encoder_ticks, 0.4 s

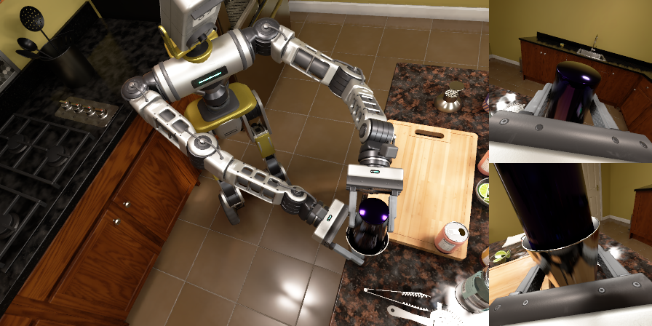R joints 80 -18 -106 21 -14 -9 -66, 724 162 117, 84 51 -17, 52 -85 0, 82. L joints 70 31 -44 67 81 -36 159, 724 156 266, 80 -57 -18, -58 -81 0, 64. Torso joints 434. Camera 914 -52 952, -56 4 -83, 37 90 -21
2954,1839,845,2291,1885,1940,1298,82,2848,2396,1547,2809,2965,1638,3856,64,434

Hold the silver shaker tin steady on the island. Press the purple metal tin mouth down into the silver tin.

2957,1842,843,2301,1890,1935,1295,71,2879,2392,1552,2803,2957,1613,3875,54,434
